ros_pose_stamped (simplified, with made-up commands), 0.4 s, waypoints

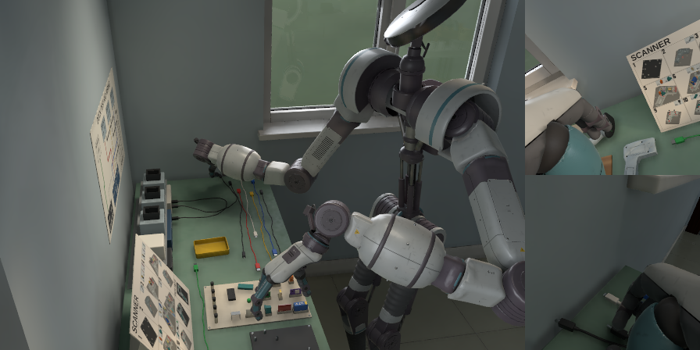R 307 -839 778, 2 -39 -92, -100 3 -3, 10, tips 24 37 133, 26 80 135, 9 55 92. L 604 273 1052, 0 0 -100, -100 0 0, 119, tips 21 14 152, 30 -130 154, 6 -130 154. Base. Camera 1069 1058 1911, -40 -78 -49, -89 46 1
right_pose: {position: {x: 0.3071, y: -0.8388, z: 0.7779}, orientation: {x: 0.681, y: -0.705, z: 0.149, w: 0.129}}
right_gripper: {position: 0.0102}
right_thumb: {thumb_x: 0.0236, thumb_y: 0.0366, thumb_z: 0.1332}
right_index: {index_x: 0.0265, index_y: 0.0795, index_z: 0.1350}
right_middle: {middle_x: 0.0088, middle_y: 0.0548, middle_z: 0.0924}
left_pose: {position: {x: 0.6038, y: 0.2733, z: 1.0523}, orientation: {x: -0.707, y: 0.707, z: -0.001, w: 0.000}}
left_gripper: {position: 0.1190}
left_thumb: {thumb_x: 0.0214, thumb_y: 0.0135, thumb_z: 0.1519}
left_index: {index_x: 0.0299, index_y: -0.1296, index_z: 0.1536}
left_middle: {middle_x: 0.0058, middle_y: -0.1301, middle_z: 0.1545}
base: {forward: 0.0000, left: 0.0000, turn_left: 0.000}

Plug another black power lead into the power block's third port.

right_pose: {position: {x: 0.2771, y: -0.8926, z: 0.7307}, orientation: {x: 0.641, y: -0.737, z: 0.153, w: 0.147}}
right_gripper: {position: 0.0108}
right_thumb: {thumb_x: 0.0234, thumb_y: 0.0367, thumb_z: 0.1333}
right_index: {index_x: 0.0265, index_y: 0.0796, index_z: 0.1350}
right_middle: {middle_x: 0.0089, middle_y: 0.0542, middle_z: 0.0920}
left_pose: {position: {x: 0.6042, y: 0.2734, z: 1.0517}, orientation: {x: -0.707, y: 0.707, z: 0.000, w: 0.000}}
left_thumb: {thumb_x: 0.0213, thumb_y: 0.0135, thumb_z: 0.1519}
base: {forward: 0.0001, left: 0.0000, turn_left: 0.000}
